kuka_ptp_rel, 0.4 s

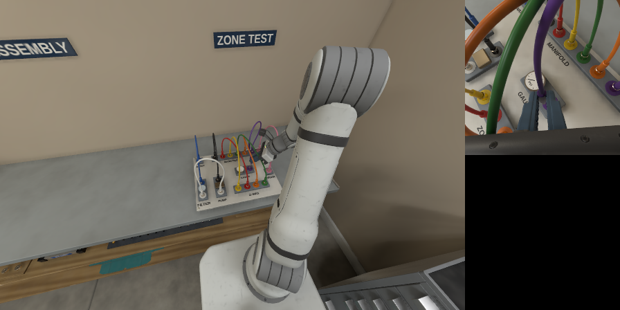R joints 30 20 127 56 49 -133, 482 -80 111, 32 54 -78, 85 -52 -1, 10. Torso joints 462. Base. Head -13 46. Camera 2 132 675, 68 -16 -72, -22 -97 0

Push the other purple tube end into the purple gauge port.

PTP_REL {A1 1.57, A2 4.85, A3 -0.04, A4 7.75, A5 2.04, A6 -8.91}
GRIP(0.0)
